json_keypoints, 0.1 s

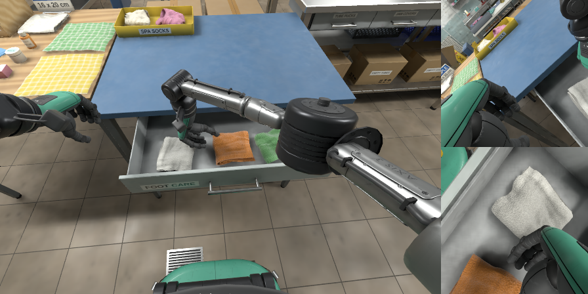R 526 0 739, -2 -68 -73, 2 73 -68, 45, tips 7 4 124, 21 64 125, 4 63 125, -12 68 122, -28 74 110. L 466 268 901, 14 -2 -99, -98 15 -14, 37, tips 15 -21 124, 21 -72 125, 4 -73 125, -12 -73 122, -28 -75 109. Base. Head -5 47. Camera 136 -12 1266, 57 -5 -82, -8 -100 1
{"right": {"points": [527.8, 81.6, 826.5, 525.4, -24.0, 761.0, 526.5, 23.2, 716.8], "thumb": [7.3, 3.8, 123.7], "index": [21.1, 63.8, 125.0], "middle": [3.7, 63.2, 125.1], "ring": [-12.5, 67.9, 121.8], "little": [-27.5, 73.9, 109.6]}, "left": {"points": [448.8, 271.2, 1019.5, 438.2, 272.8, 896.6, 493.6, 264.0, 904.8], "thumb": [15.2, -21.0, 124.1], "index": [21.0, -72.5, 125.3], "middle": [3.9, -72.8, 125.4], "ring": [-12.3, -73.2, 121.9], "little": [-27.5, -74.6, 109.0]}, "base": [0.0, 0.0, 0.000], "head": [-0.080, 0.820]}

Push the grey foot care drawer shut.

{"right": {"points": [528.4, 77.3, 847.0, 523.9, -23.9, 774.9, 525.7, 26.0, 733.8], "thumb": [7.6, 3.7, 123.7], "ring": [-12.5, 68.1, 121.9], "little": [-27.6, 74.1, 109.7]}, "left": {"points": [448.7, 271.1, 1019.5, 438.0, 272.7, 896.6, 493.6, 264.0, 904.9], "thumb": [15.1, -21.1, 124.1], "index": [21.0, -72.4, 125.3], "middle": [3.8, -73.3, 125.6], "ring": [-12.2, -73.3, 121.9], "little": [-27.7, -74.1, 109.4]}, "base": [0.2, 0.0, 0.000]}
